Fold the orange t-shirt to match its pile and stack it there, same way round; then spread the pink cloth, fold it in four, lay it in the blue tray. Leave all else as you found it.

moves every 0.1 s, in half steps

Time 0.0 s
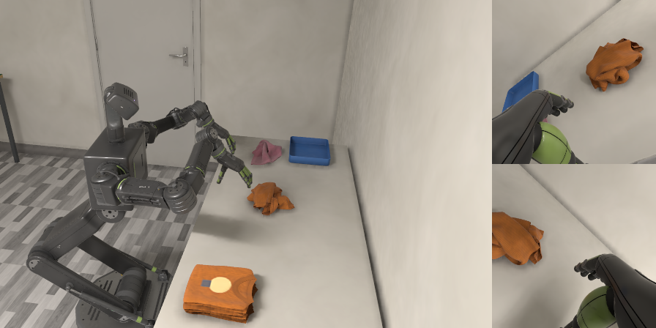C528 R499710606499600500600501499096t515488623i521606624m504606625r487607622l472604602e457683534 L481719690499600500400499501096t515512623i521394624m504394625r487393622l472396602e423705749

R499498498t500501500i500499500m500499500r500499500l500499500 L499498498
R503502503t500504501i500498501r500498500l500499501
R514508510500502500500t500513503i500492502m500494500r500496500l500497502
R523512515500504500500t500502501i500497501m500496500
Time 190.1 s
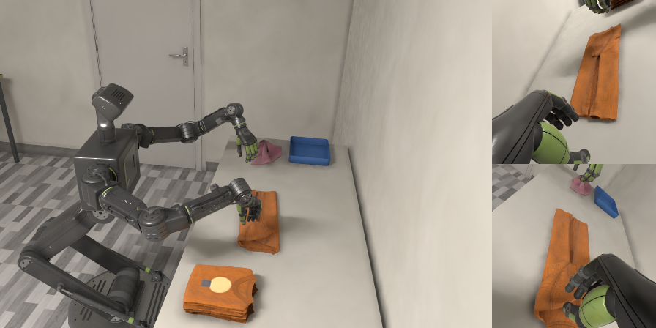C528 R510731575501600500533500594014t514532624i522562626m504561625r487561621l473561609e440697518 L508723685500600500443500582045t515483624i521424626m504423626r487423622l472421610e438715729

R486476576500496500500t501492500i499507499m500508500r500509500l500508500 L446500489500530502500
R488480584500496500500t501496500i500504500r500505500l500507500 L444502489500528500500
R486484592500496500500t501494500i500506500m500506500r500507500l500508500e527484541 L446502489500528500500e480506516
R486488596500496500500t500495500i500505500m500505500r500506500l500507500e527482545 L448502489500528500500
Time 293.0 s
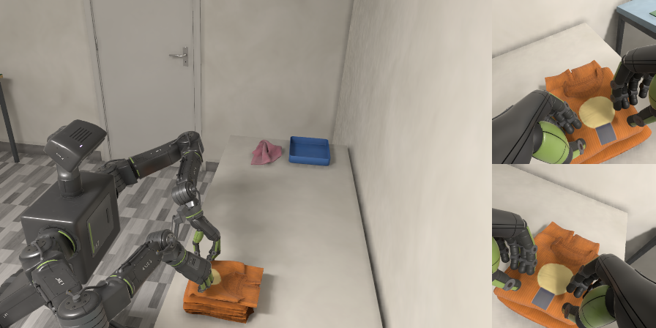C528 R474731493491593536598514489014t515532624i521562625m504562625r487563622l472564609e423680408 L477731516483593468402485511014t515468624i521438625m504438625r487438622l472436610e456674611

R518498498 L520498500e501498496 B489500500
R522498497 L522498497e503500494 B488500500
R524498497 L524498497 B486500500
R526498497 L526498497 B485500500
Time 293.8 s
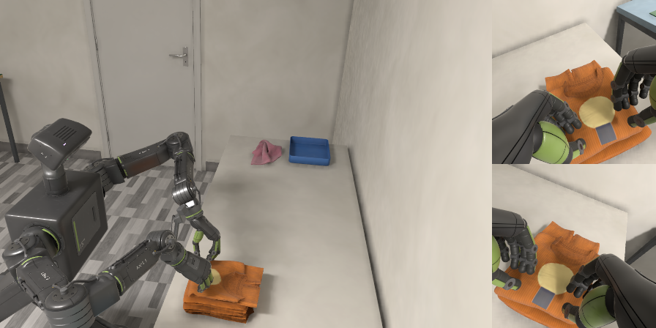C528 R474731493491593536598514489014t515532624i521562625m504562625r487563622l472564609e414679413 L477731516482593468402485511014t515468624i521438625m504438625r487438622l472436610e445675610

R528498497 L528498497 B485500500
R526496497 L526498497500500498500 B485500500
R522496497 L524498497 B486500500
R520498498 L522496497 B488500499
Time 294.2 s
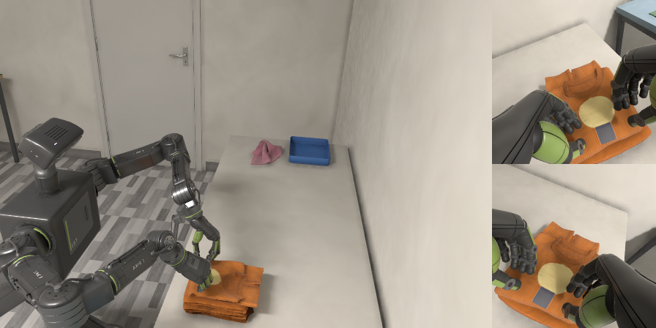C528 R474731493491593536598514489014t515532624i521562625m504562625r487563622l472564609e409680415 L477731516483593468402486511014t515468624i521438625m504438625r487438622l472436610e440676609

R520500498 L520498500 B490500499
R518498498 L516500500 B492500500
R512498498 L512500498 B493500501
R508498501 L508496499 B495500500
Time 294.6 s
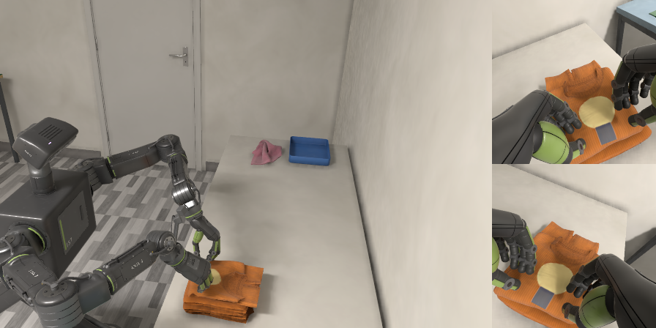C528 R474731493491593536598514489014t515532624i521562625m504562625r487563622l472564609e407681417 L477731516483593468402486511014t515468624i521438625m504438625r487438622l472436610e437677608

L502496500 B497500500
hold
hold
Rt500498500i500502500m500502500r500502500l500502500 Lt500502500i500498500m500498500r500498500l500498500
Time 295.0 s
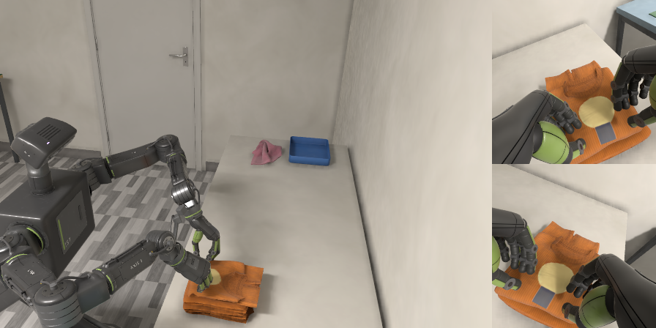C528 R474731493491593536598514489014t515532624i521562625m504562625r487563622l472564609e407681417 L477731516483593468402486511014t515468624i521438625m504438625r487438622l472436610e436677608

R496498500500500496500 L494498501500500496500
R490498501499500490500t500497500i500503500m500503500r500503500l500503500 L490498503499500490500t500503500i500497500m500498500r500497500l500497500
R488498501498500486500t500497500i500503500m500503500r500503500l501503500 L488498503498500486500t500504500i500497500m500497500r500497500l500497500
R488500503498500484500t500497500l501503500 L488500503498500484500
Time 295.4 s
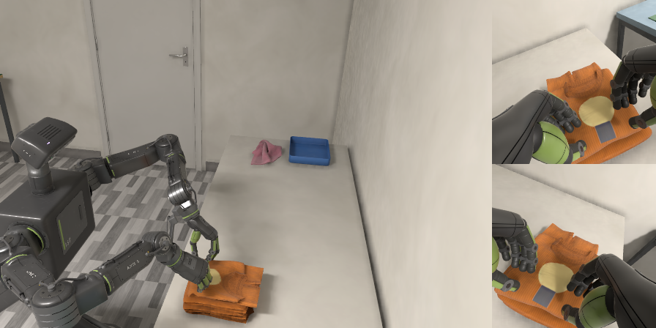C528 R473731493495593535599509489020t515529624i521564625m504564625r487565622l472567610e405681416 L476731516487594467401491511019t515470624i521436625m504436625r487435622l472433610e436677609

R488502503498500484500t500496500i500504500m500504500r500504500l500504500 L488502503498500484500t500504500i500496500m500496500r500496500l500496500
R488504503498500482500i500503500r500502500 L488504503498500482500i500497500r500497500l500497500
R488506503498500482500t500495500i500505500m500505500r500505500l500505500 L486506502498500482500t500505500i500495500m500495500r500495500l500495500
R488506501498500480500t501497500i500502500m500503500r500502500l500503500 L486508502498500480500t500503500i500498500m500497500r500498500l500498500
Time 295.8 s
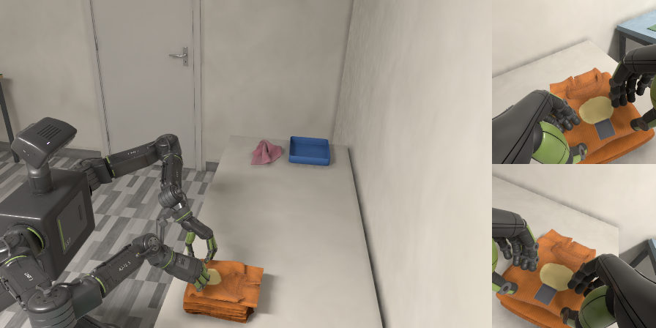C528 R471732494509594534599495489029t514525624i521569625m504569625r487570622l472572610e403683414 L474732517501594466401506511029t515475624i521431625m504431625r487430622l472428610e435678611

R488506501498500480500t501494500i500506500m500506500r500506500l500506500 L488508503498500480500t500506500i500494500m500494500r500494500l500494500
R490508501498500480500t500497500i500503500m500502500r500502500l500502500 L490510503498500480500t500503500i500498500m500498500r500498500l500497500
R492510501498500484500t500496500i500504500m500503500r500504500l500504500 L492510501498500484500t500504500i500496500m500496500r500496500l500496500e502512502
R494510501499500488500 L494510501499500488500e502508500
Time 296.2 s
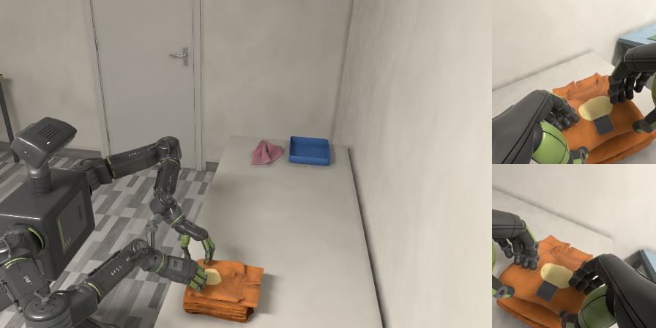C528 R470734494522592532597480489038t515520624i521574625m504574625r487574622l472576610e402687412 L472734517515592464403520511038t515480624i521427625m504426625r487426622l472424610e435681613

R496510502499500492500 L496510500499500492500
R496510502499500494500 L496510500499500494500
R496510502499500494500 L496508500499500494500
R496508500e500504500 L496508500
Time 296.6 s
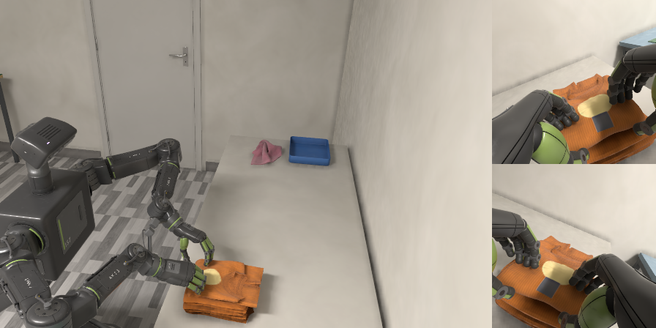C528 R470737494527591531596475489041t515519624i521575625m504575625r487576622l472578610e402690411 L472737517520591464404525511042t514481624i521425625m504424625r487424622l472422610e435683612

R496508500500500496500e500500500 L496510500500500496500
R498508500500500496500e500508498 L496510500500500496500
R498510500500500496500e500514498 L498510500500500496500
R498510500500500496500e500508498 L498510500500500496500
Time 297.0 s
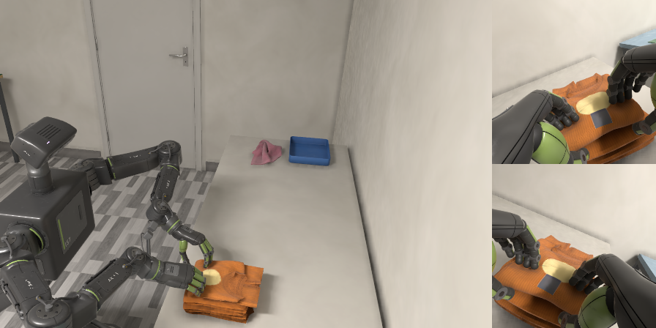C528 R469739494530590531595472489041t515519624i521575625m504575625r487576622l472578610e402691411 L472739517522590463405528511042t514481624i521425625m504424625r487424622l472422610e436686612

R496508500e500510500 L498508500
R498502502500500498500e500506498
R498500500e500502500 L498500502
hold
